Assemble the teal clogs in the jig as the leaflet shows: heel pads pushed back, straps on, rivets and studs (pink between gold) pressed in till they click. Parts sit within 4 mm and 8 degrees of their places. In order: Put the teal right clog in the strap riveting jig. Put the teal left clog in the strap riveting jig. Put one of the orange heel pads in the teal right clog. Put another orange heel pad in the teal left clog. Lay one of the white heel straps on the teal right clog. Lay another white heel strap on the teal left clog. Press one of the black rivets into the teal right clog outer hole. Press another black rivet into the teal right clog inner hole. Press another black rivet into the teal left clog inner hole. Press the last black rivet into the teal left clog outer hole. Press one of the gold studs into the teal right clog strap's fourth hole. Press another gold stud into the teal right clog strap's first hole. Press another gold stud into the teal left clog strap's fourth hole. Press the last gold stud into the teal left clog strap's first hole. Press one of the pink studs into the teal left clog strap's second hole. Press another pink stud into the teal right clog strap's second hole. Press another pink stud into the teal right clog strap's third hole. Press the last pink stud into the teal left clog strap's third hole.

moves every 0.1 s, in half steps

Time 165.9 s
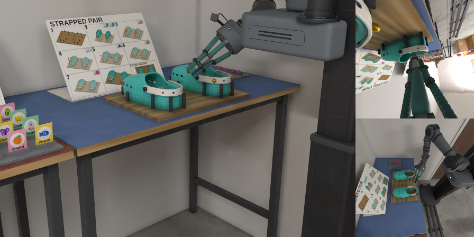C519 R511583607423561482553545428017e569476625

R496572479481506499500
R500554494492504499500
R501532498e500530500
R501518498
R500508500
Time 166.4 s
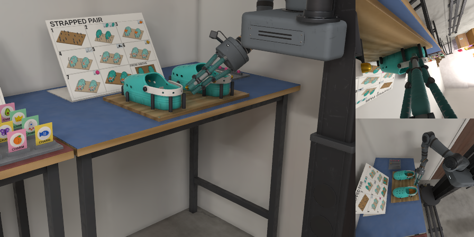C519 R511593605423560480551540424017e571491629

hold
R501500503498500499500
R500500500
hold
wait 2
R499500497
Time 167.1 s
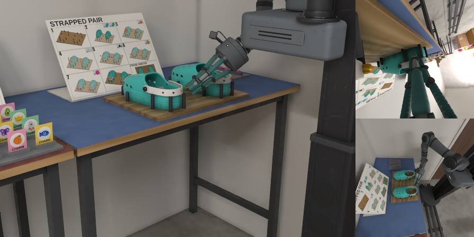C519 R511594605423560479551540424017e570491629

R497500497
R495500496502502501500
R494500493
R494498493
R494498493
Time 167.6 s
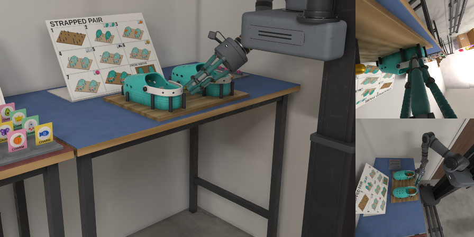C519 R509593604423560481550540424017e570491628

R493500495499500502500
R493500497
R492500499
R490500498
R488500497
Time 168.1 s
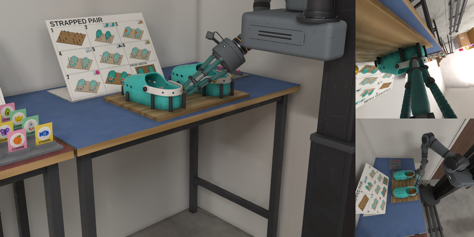C519 R507593603422560480550540424017e568492628

R490500498
R491500496
R487500495500500500500
R498500499
hold
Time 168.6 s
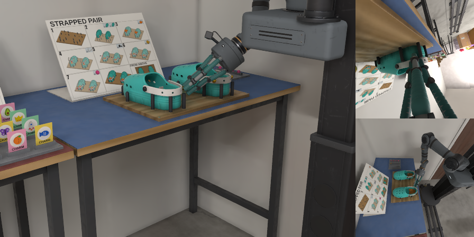C519 R507593603422560481550540423017e567491627

hold
R499500497
hold
hold
R503500499
R507500499
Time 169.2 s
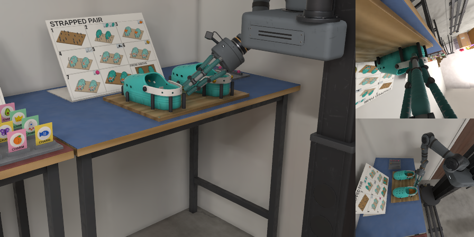C519 R507593603422560481550541423017e567491628

hold
hold
hold
R502500501500500500512
hold
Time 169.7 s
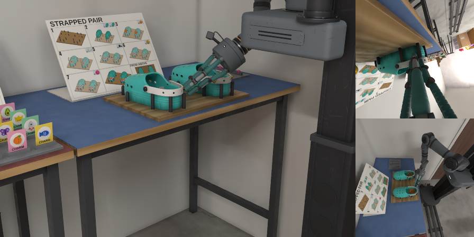C519 R508593603422560481550541423019e568492628

hold
hold
hold
hold
R504494502
R514482504
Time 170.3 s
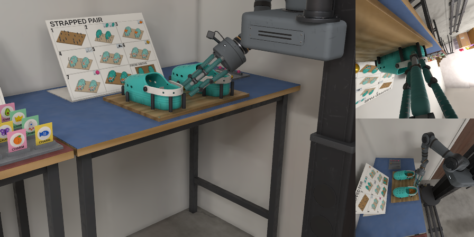C519 R508593603422560481550541423029e569491628

R517464505502500501500
R514444504504498500500
R512432518513494499500
R514426545526488500500e490410472
R522442578535484499500e491426475
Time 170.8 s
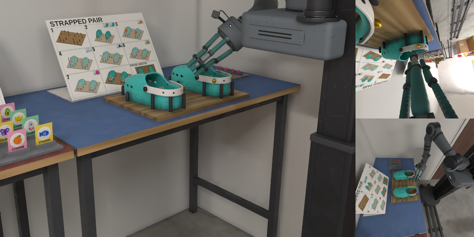C519 R513576610424563485555551433029e570473624

R528470605544480499500e492456488
R531492619548476498500
R531496623552474495500
R532496622555472493500
R531496619558470490500
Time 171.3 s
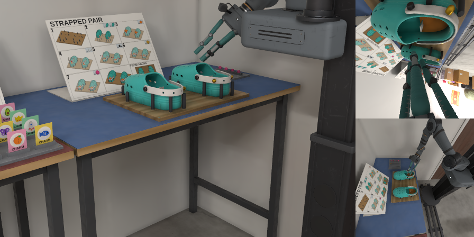C519 R521574642429570498569569477029e568466624

R530494621562468487500e490502498
R530494621561466484500e490510498
R531496619562464482500e491514501
R530496621561464478500
R528494620560464475500
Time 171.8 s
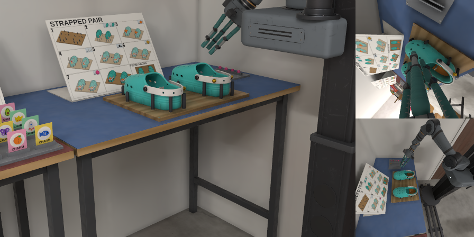C519 R529572674439577517576552538029e566469625

R529496618556464474500
R530496616553462472500
R529496618552464469500
R530498616547466470500e494542524
R529498614543468470500e497546527
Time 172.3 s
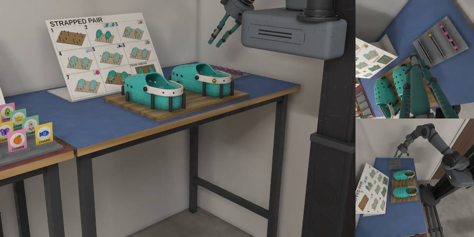C519 R537571705450580533562507578029e565477632

R524514610538470470500e498560536
R518542603536472472500
R509572577530476476500
R497592544524482480500
R489590521517490485500
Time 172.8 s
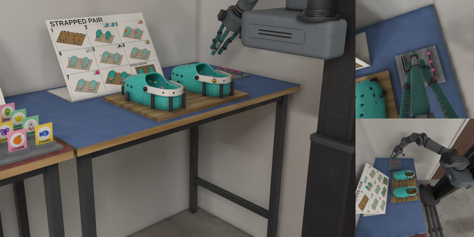C519 R540587725459580543540474588029e565497642

R488574508509496493500
R494552504
R498532504
R499516502
hold
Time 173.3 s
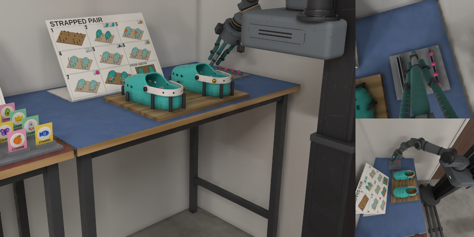C519 R538597726460580545539470587029e564507643

hold
hold
hold
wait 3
R495510507e497520501
R489520511501500498500e494526504
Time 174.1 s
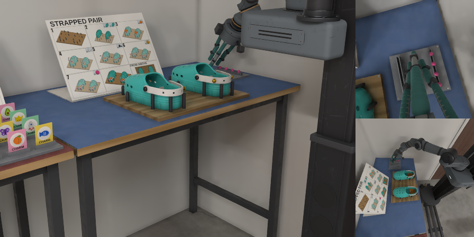C519 R538597727460580545539470587029e563509643

R486524512
R489518515
R494518508
R495508507
R497504503
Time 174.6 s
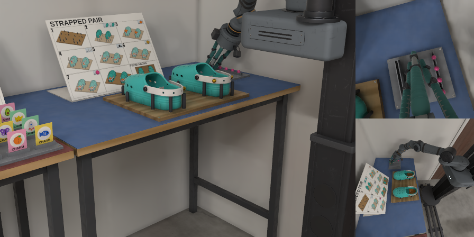C519 R535602729461580545539470587029e563514645

hold
R500500500
hold
R500500500500500500482
hold
hold
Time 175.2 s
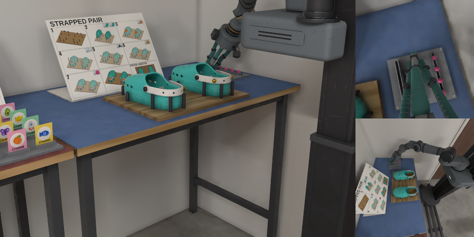C519 R535602729461580545539470587024e563514645

R500500500
hold
hold
R500496500500500500493
R500480500
